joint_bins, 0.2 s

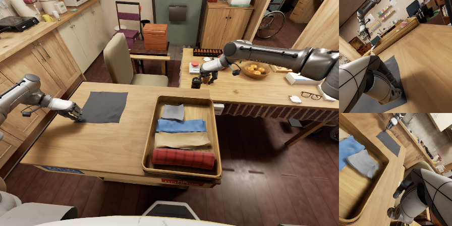R joints 79 49 -82 80 112 -43 -50, 761 -152 153, 20 -3 -98, 13 99 0, 14, tips 15 29 134, 17 72 135, 7 47 81, -11 43 71. L joints 37 64 -37 50 125 -88 -104, 558 548 18, 3 -21 -98, -10 97 -21, 0, tips 17 -43 134, 17 -62 136, 7 -47 81, -11 -43 72. Torso joints 745. Base. Camera 132 5 638, 63 4 -78, 7 -100 0

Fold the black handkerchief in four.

128 128 128 128 128 128 128 35 128 128 128 128 128 128 128 128 128 128 128 128 127 132 128 134 129 130 134 20 128 129 128 128 128 128 128 128 128 128 128 128 128 128 128 128
